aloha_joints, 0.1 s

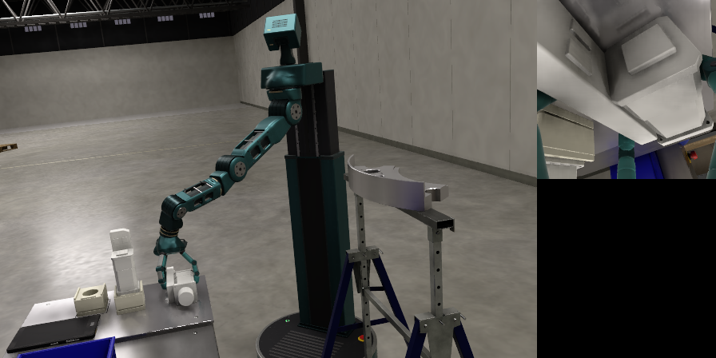R joints 10 57 25 -23 -75 -76, 676 -103 41, 27 26 -93, 22 92 33, 99, tips 0 -53 153, 60 34 152, -44 25 152. Torso joints 619. Camera 1689 1002 665, -80 -56 -21, -55 83 -10
[0.178, 0.989, 0.437, -0.395, -1.307, -1.331, 0.67, 0.000, -0.053, 0.153, 0.060, 0.034, 0.152, -0.044, 0.025, 0.152, 0.619]

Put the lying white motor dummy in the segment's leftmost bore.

[0.178, 0.975, 0.488, -0.391, -1.342, -1.347, 0.56, 0.000, -0.038, 0.151, 0.019, 0.011, 0.147, -0.017, 0.010, 0.146, 0.619]
